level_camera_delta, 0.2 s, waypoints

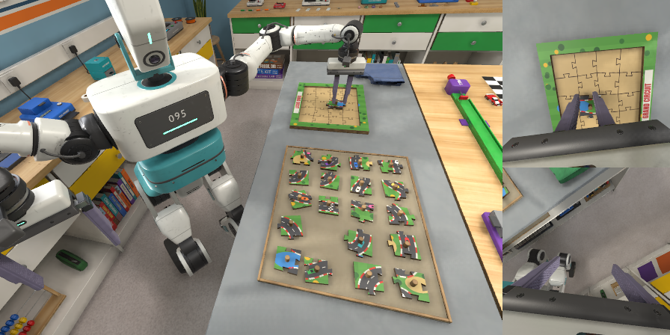R -367 433 209, 0 100 0, -81 0 -59, 128. L 319 569 920, 1 100 0, -98 1 17, 32. Base. Camera 628, -6 71 70, 100 8 0

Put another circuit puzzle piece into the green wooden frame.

R500500500 L496495444500500500500 B500500500
